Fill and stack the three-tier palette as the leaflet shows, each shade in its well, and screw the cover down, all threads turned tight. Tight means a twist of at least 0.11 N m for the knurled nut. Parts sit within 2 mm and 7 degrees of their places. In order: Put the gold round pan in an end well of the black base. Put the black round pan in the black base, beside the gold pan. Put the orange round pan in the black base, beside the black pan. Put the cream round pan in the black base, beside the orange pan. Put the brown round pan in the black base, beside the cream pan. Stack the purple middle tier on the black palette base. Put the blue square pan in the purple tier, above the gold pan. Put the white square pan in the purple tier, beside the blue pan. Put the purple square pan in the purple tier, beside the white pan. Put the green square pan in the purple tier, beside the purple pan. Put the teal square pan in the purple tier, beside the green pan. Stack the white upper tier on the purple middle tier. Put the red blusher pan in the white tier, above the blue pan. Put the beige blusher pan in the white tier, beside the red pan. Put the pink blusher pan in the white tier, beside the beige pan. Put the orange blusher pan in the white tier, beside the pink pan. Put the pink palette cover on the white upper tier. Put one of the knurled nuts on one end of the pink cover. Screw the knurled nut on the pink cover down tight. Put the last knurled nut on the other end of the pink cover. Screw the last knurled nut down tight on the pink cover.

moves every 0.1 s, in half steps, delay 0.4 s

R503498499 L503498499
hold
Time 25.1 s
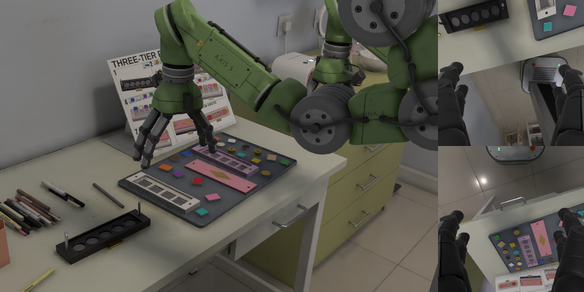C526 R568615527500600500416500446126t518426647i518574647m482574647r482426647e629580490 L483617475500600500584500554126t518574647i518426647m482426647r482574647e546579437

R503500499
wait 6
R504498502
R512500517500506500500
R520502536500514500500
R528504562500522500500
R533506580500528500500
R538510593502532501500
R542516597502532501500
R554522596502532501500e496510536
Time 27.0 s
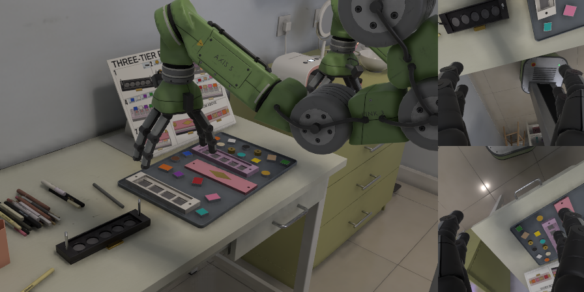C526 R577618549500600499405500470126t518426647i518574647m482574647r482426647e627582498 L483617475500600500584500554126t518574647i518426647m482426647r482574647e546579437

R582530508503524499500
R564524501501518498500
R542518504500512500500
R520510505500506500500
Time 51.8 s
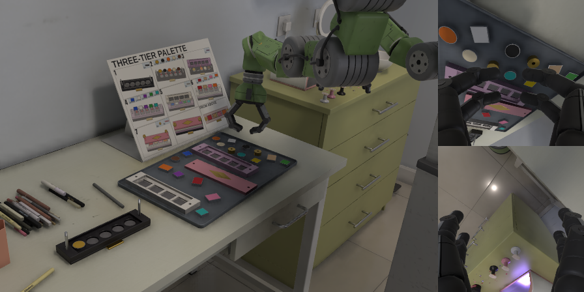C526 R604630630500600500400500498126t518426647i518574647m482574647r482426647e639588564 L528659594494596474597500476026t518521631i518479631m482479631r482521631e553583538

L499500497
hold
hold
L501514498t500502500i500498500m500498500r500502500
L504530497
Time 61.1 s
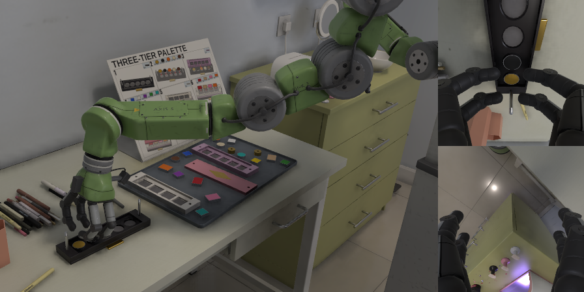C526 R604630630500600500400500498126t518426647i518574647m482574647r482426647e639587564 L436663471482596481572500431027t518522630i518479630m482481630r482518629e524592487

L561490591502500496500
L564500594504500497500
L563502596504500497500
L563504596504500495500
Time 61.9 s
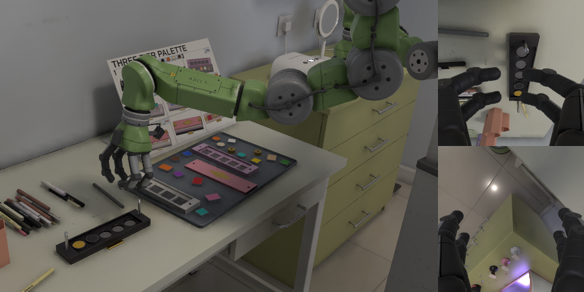C526 R604630630500600500400500498126t518426647i518574647m482574647r482426647e639587564 L454651498483597483572500431025t518521630i518479630m482479631r482521631e539592494

L564504594
L561504595504500497500
L563504596504500495500
L564502594
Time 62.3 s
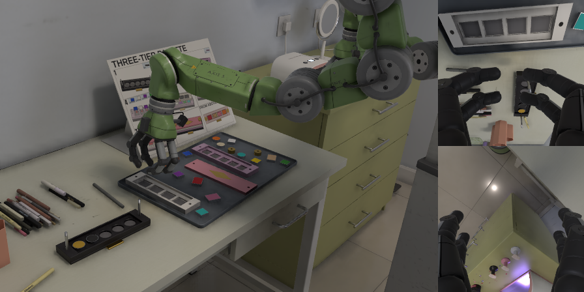C526 R604630630500600500400500498126t518426647i518574647m482574647r482426647e639587564 L467652518485598485572500431025t518521630i518479630m482479631r482521631e547592498

L564502594504500497500
L562502593504500497500
L562502593504500495500
L561502595
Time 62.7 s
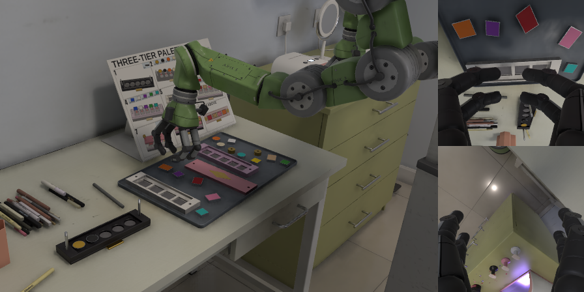C526 R604630630500600500400500498126t518426647i518574647m482574647r482426647e639587564 L480652538487598486572500431025t518521630i518479630m482479631r482521631e551590501

L561502595504500497500
L561502595504500497500
L562502593504500495500
L562502593
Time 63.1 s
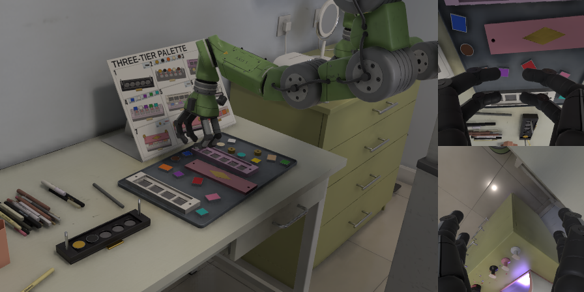C526 R604630630500600500400500498126t518426647i518574647m482574647r482426647e639587564 L492653558488599488572500431025t518521630i518479630m482479631r482521631e551589507

L561504591504500497500
L555510581504500497500
L545518568
L529526542
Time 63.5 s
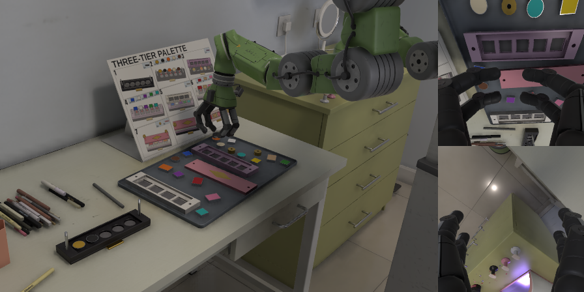C526 R604630630500600500400500498126t518426647i518574647m482574647r482426647e639587564 L507654580490599489572499431025t518521630i518479630m482479631r482521631e551585520

L513528519504500500500
L505520504
hold
hold
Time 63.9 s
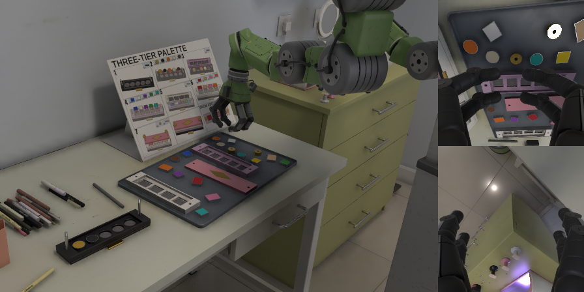C526 R604630630500600500400500498126t518426647i518574647m482574647r482426647e639587564 L516657594491599490572499431025t518521630i518479630m482479631r482521631e551583529

hold
hold
hold
L500500496
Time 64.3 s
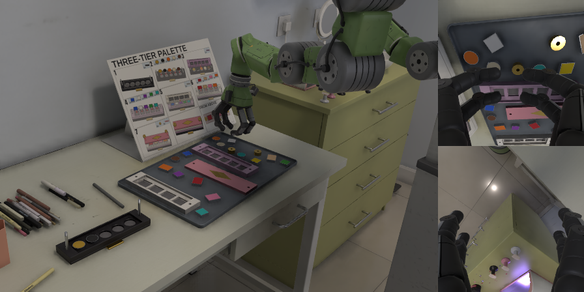C526 R604630630500600500400500498126t518426647i518574647m482574647r482426647e639587564 L517660596491599491572500431025t518521630i518479630m482479631r482521631e551584531

L498500495
hold
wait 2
L500500500500494500500t500502500i500498500m500498500r500502500
L497500501500486500500
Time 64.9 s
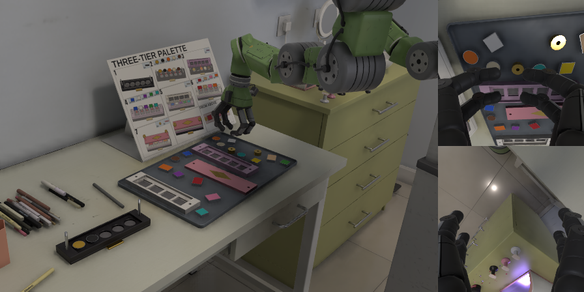C526 R604630630500600500400500498126t518426647i518574647m482574647r482426647e639587564 L517661595491599491572500431025t518521630i518479630m482479631r482521631e551585530

L494502504500476500500m500498500r500502500
L493502506500470500500i500499500
L493502506500466500500
L493504506500462500500
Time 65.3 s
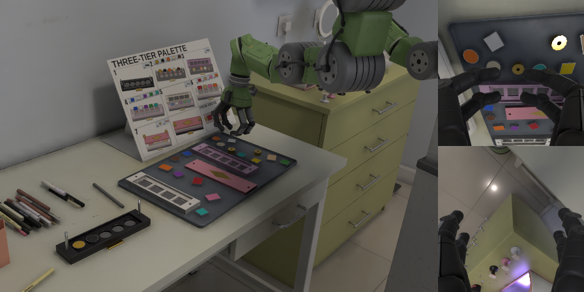C526 R604630630500600500400500498126t518426647i518574647m482574647r482426647e639587564 L516661595492599491574500433027t518522630i518479630m482479631r482521631e551585531

L492504507500462500500
L494502508500462500500
L494500508502462501500
L495500506502462501500
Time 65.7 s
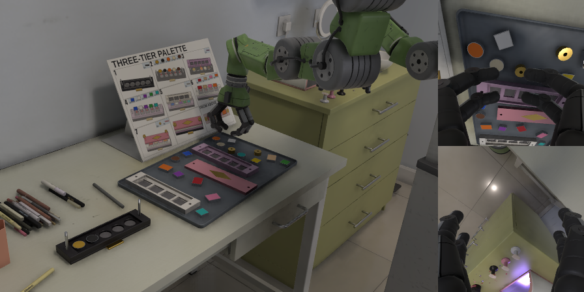C526 R604630630500600500400500498126t518426647i518574647m482574647r482426647e639587564 L515662597494599489589500454029t518523630i518477630m482477631r482523631e548582535

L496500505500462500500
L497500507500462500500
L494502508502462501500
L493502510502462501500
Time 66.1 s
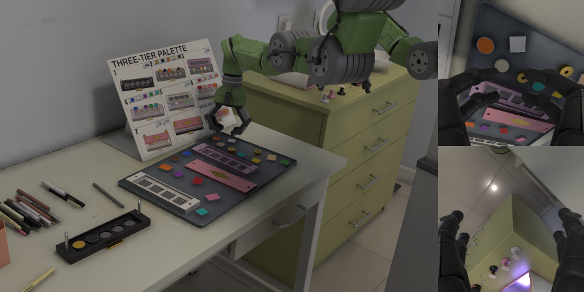C526 R604630630500600500400500498126t518426647i518574647m482574647r482426647e639587564 L513662599497599488598500481029t518523630i518477630m482477631r482523631e546579539

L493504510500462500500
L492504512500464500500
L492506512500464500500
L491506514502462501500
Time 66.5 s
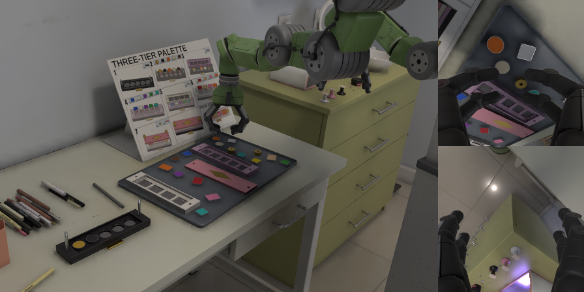C526 R604630630500600500400500498126t518426647i518574647m482574647r482426647e639587564 L512663601501599488600500509029t518523630i518477630m482477631r482523631e543577542

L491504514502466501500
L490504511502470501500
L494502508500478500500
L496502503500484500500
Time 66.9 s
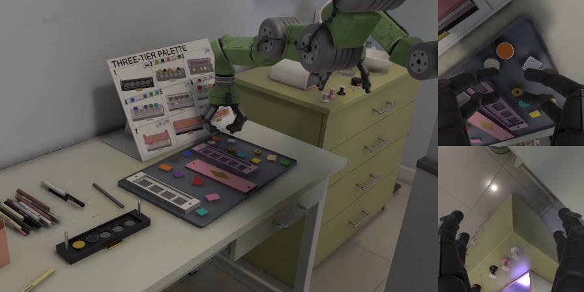C526 R604630630500600500400500498126t518426647i518574647m482574647r482426647e639587564 L511665604504599488595500532029t518523630i518477630m482477631r482523631e541574546

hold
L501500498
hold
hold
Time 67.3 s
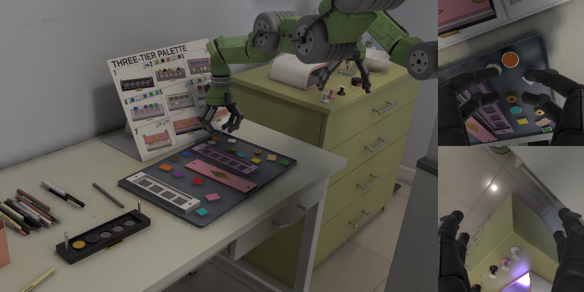C526 R604630630500600500400500498126t518426647i518574647m482574647r482426647e639587564 L509666607506599489586500551029t518523630i518477630m482477631r482523631e537572550

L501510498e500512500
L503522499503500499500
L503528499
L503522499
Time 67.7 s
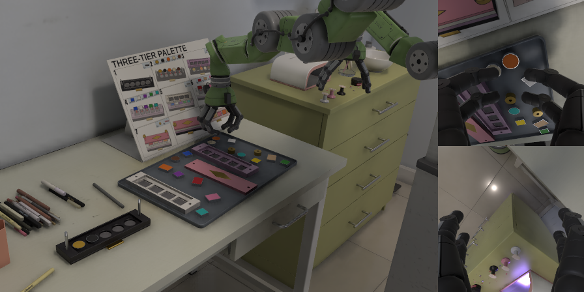C526 R604630630500600500400500498126t518426647i518574647m482574647r482426647e639587564 L509666607506599489586500552029t518523630i518477630m482477631r482523631e537572550

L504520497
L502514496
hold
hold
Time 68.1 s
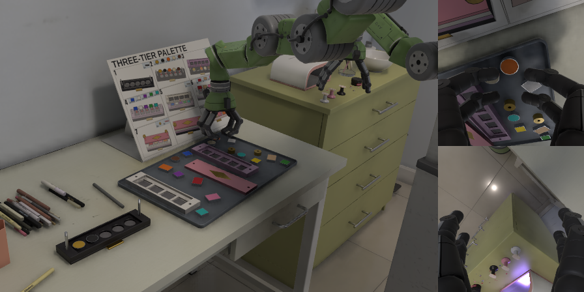C526 R604630630500600500400500498126t518426647i518574647m482574647r482426647e639588564 L509671607507599490586499552029t518523630i518477630m482477631r482523631e537574551

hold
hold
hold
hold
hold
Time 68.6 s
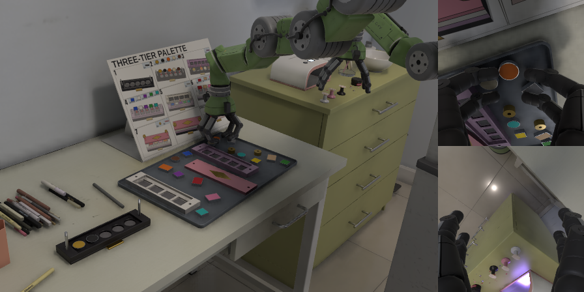C526 R604630630500600500400500498126t518426647i518574647m482574647r482426647e639588564 L509673607507599490586499552029t518523630i518477630m482477631r482523631e536575552

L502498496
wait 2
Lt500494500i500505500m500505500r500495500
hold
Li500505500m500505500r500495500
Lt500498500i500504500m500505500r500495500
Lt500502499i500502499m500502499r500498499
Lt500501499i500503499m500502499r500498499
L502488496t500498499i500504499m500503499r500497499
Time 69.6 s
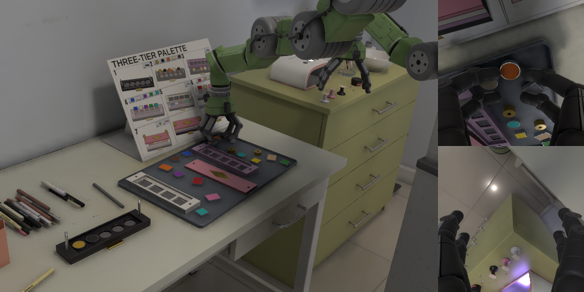C526 R604630630500600500400500498126t518426647i518574647m482574647r482426647e639588564 L509673607507599490586499552021t518518630i518481630m482481631r482519631e537575552

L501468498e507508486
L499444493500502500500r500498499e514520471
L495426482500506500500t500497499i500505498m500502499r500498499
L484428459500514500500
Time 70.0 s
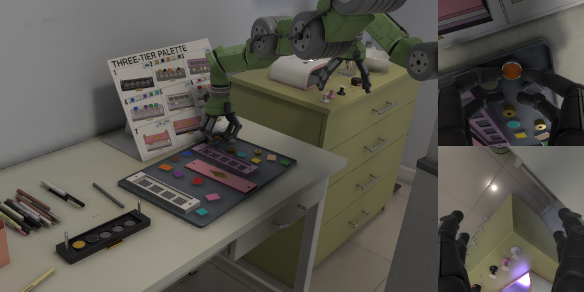C526 R604630630500600500400500498126t518426647i518574647m482574647r482426647e639588564 L509673607507599490586500552020t518519630i518483630m482484630r482516630e537575552

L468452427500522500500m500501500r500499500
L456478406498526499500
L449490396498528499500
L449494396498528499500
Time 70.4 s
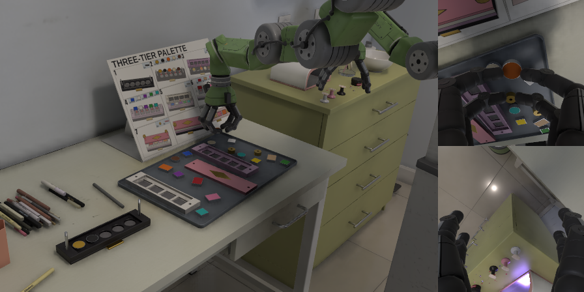C526 R604630630500600500400500498126t518426647i518574647m482574647r482426647e639587564 L509663606506599490587500550019t518518631i518483631m482487629r482513629e539578546

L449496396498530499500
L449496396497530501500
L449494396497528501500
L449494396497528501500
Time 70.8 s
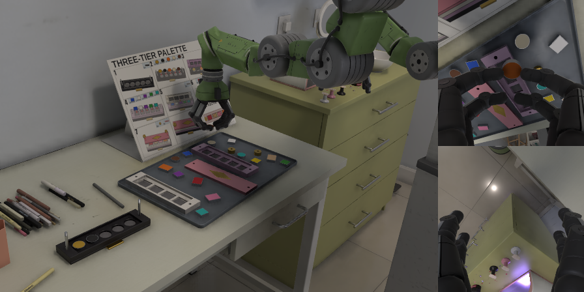C526 R604630630500600500400500498126t518426647i518574647m482574647r482426647e639587564 L499656586504599490595500532019t518519631i518483631m482488629r482512629e541583528

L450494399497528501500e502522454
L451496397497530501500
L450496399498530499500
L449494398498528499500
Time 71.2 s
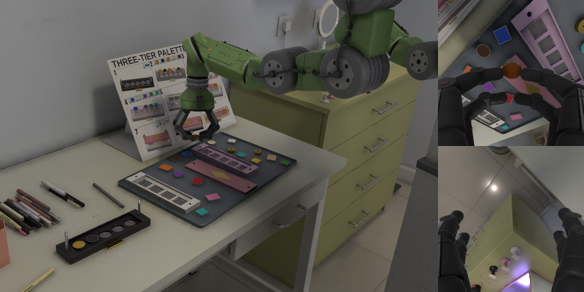C526 R604630630500600500400500498126t518426647i518574647m482574647r482426647e639587564 L488655565502599489599500512019t518519631i518483631m482488629r482512629e541587515

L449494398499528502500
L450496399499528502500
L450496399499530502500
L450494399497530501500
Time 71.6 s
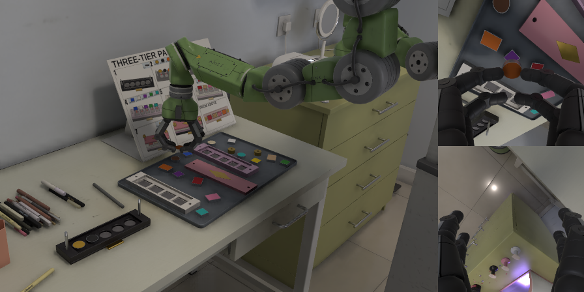C526 R604630630500600500400500498126t518426647i518574647m482574647r482426647e639588564 L479655547500599489600500493019t518519631i518483631m482488629r482512629e542590508

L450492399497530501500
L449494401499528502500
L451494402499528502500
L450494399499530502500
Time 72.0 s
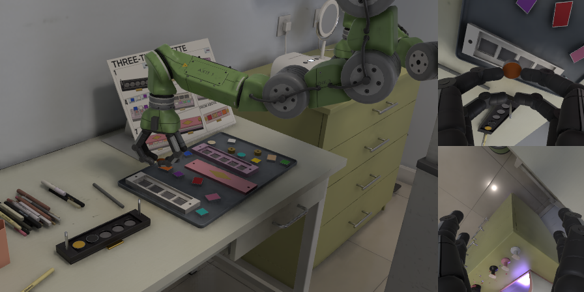C526 R604630630500600500400500498126t518426647i518574647m482574647r482426647e639588564 L468654526497599489596500472019t518519631i518483631m482488629r482512629e541592501

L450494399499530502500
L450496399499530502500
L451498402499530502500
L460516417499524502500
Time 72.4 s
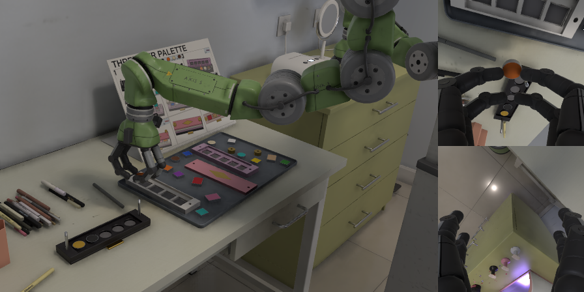C526 R604630630500600500400500498126t518426647i518574647m482574647r482426647e639588564 L457653505495599490588500453019t518519631i518483631m482488629r482512629e536593496

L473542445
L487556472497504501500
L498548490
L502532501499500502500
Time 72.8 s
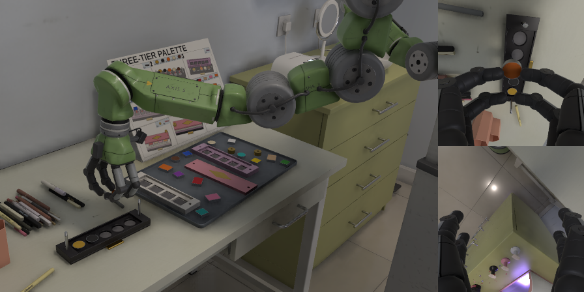C526 R604630630500600500400500498126t518426647i518574647m482574647r482426647e639588564 L446653484492599492576500435019t518519631i518483631m482488629r482512629e528592489

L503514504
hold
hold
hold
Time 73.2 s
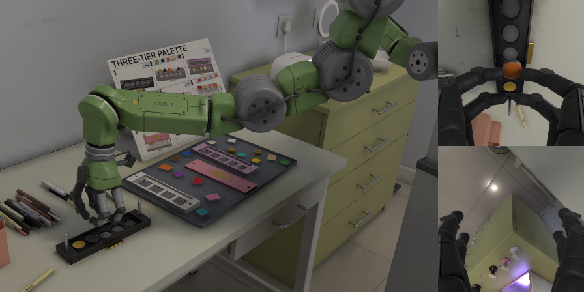C526 R604630630500600500400500498126t518426647i518574647m482574647r482426647e639588564 L442663476492599491572500430019t518519631i518483631m482488629r482512629e524594486

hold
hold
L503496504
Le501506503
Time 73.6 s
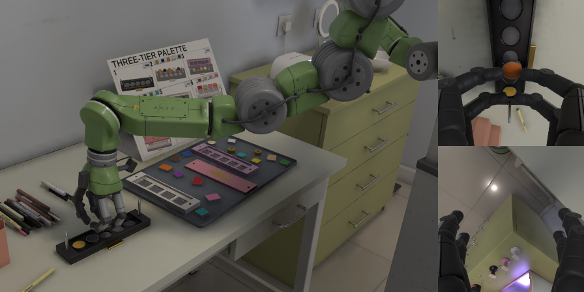C526 R604630630500600500400500498126t518426647i518574647m482574647r482426647e639588564 L442664476492599492572500431019t518519631i518483631m482488629r482512629e524594486

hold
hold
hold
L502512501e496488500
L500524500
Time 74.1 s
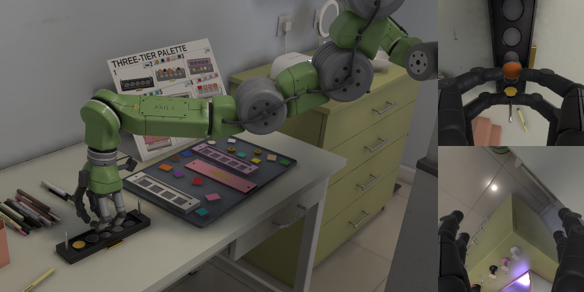C526 R604630630500600500400500498126t518426647i518574647m482574647r482426647e639588564 L442664476492599491572500431019t518519631i518483631m482488629r482512629e524594487

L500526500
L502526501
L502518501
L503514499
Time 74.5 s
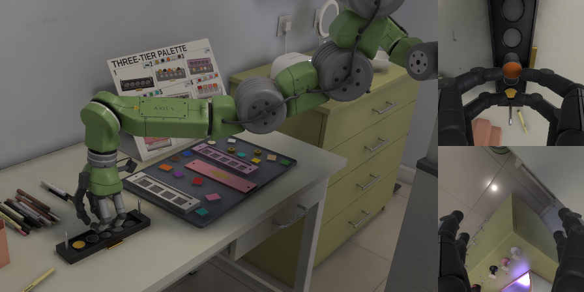C526 R604630630500600500400500498126t518426647i518574647m482574647r482426647e639588564 L442666476492599491572500431019t518519631i518483631m482488629r482512629e524594487

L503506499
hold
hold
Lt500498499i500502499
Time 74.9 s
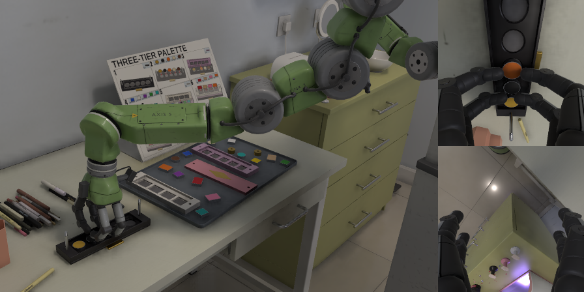C526 R604630630500600500400500498126t518426647i518574647m482574647r482426647e639587564 L442671477492599492572500431019t518519631i518483631m482488629r482512629e523594487

Lt500501500i500501500
Li500499500m500499500r500501500
Lt500502500i500498500m500498500r500502500
Lt500503500i500497500m500497500r500503500
Lt500504500i500496500m500496500r500504500
Lt500504500i500495500
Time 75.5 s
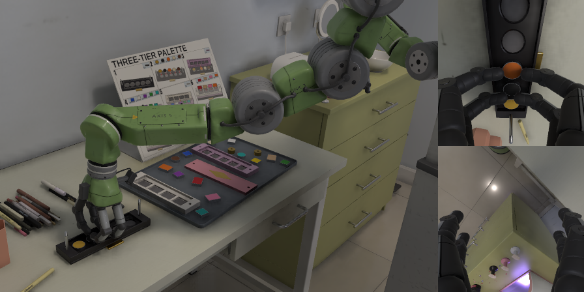C526 R604630630500600500400500498126t518426647i518574647m482574647r482426647e639587564 L442672477492599492572500431019t518519631i518483631m482488629r482512629e523594486

Lt500504500
Li500496501
Lt500503501
L503488499
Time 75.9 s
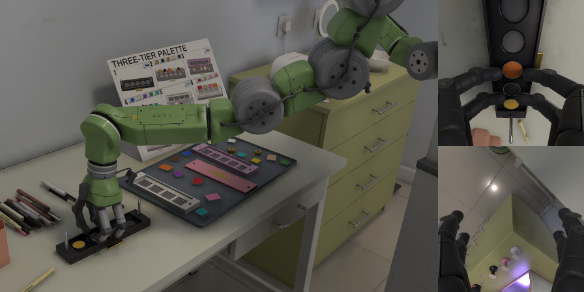C526 R604630630500600500400500498126t518426647i518574647m482574647r482426647e639587564 L442672477492599492572500431025t518522630i518481630m482484629r482516629e523594486

L503468499i500496502
L500440500499498502500t500500501i500499501m500498500r500502500
L502418501t500497500i500502500m500497501r500503501
L513418519498494499500t500496500m500497501r500503501
L532434550498488499500
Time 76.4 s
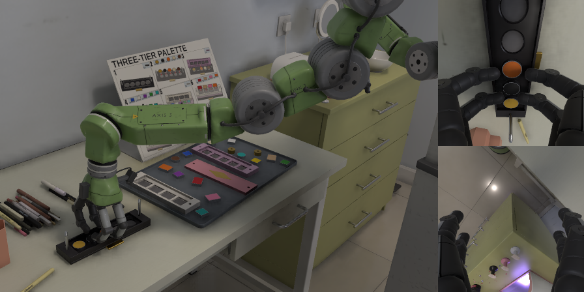C526 R604630630500600500400500498126t518426647i518574647m482574647r482426647e639587564 L442669476492599491572500431032t518525631i518477631m482483629r482517629e523594486

L546460577497482501500
L554484592497480501500m500499500
L559498599497480501500
Re500498500 L559504601497482501500e541512530
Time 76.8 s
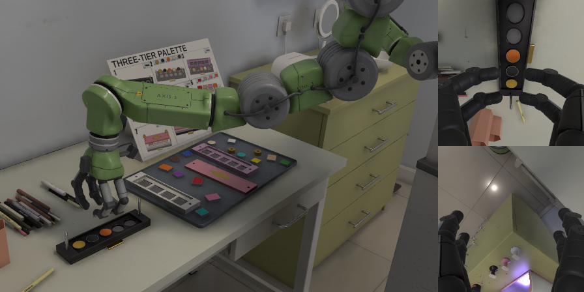C526 R604630629500600500400500498126t518426647i518574647m482574647r482426647e639587564 L443655479491599490574500433028t518522631i518478631m482481630r482519630e525591487

L559504601499482502500
L559506601500480500500
L559504601498480499500
L559506601498482499500
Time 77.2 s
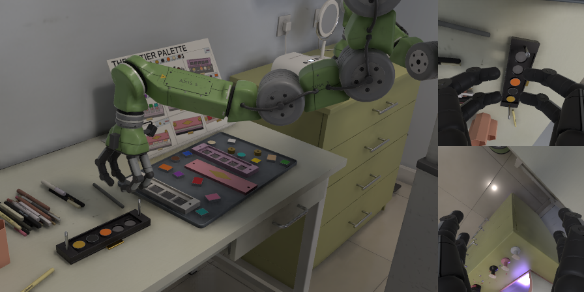C526 R604630630500600500400500498126t518426647i518574647m482574647r482426647e639587564 L454652498491599487583500444026t518521631i518479631m482480630r482520630e535592494

L559504601497482501500
L559504601497480501500
L557504600500480500500
L558504598500482500500
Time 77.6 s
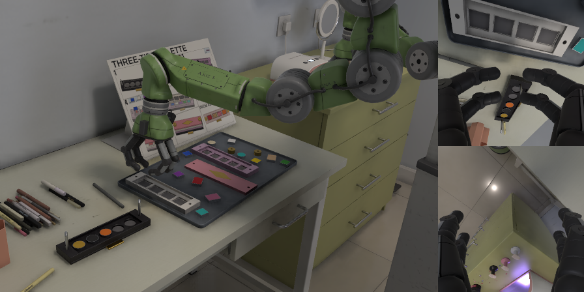C526 R604630630500600500400500498126t518426647i518574647m482574647r482426647e639587564 L466653519492598484589500455026t518521631i518479631m482480630r482520630e542593499

L558504598498482499500
L557504600498482499500
L557502600498482499500
L558504598497482501500
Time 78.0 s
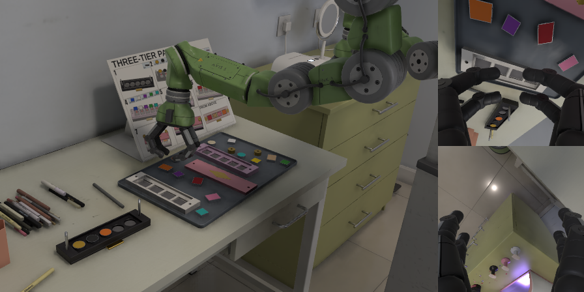C526 R604630630500600500400500498126t518426647i518574647m482574647r482426647e639587564 L479654542493598480595500469026t518521631i518479631m482480630r482520630e545590507

L556502597499482502500
L556504597500482500500
L558502598500482500500
L558504598498480499500
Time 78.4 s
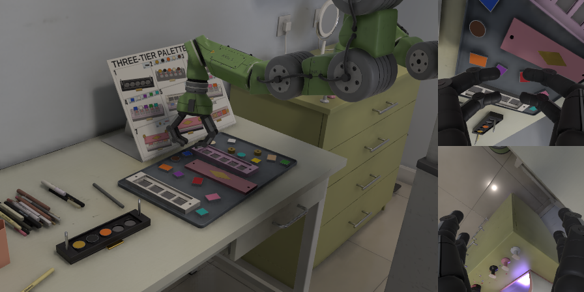C526 R604630630500600500400500498126t518426647i518574647m482574647r482426647e639587564 L490655560496597477598500481026t518521631i518479631m482480630r482520630e544587516

L552510591498484499500
L543520578500488500500
L531530552503492499500
L517534526
